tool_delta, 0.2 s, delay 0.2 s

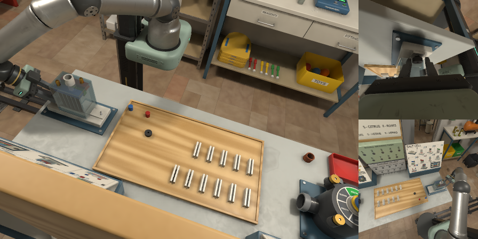R -375 701 571, 67 73 11, -17 1 99, 36. Base. Camera 757, 10 81 58, 99 -13 0

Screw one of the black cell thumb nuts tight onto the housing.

R500498500438499435500
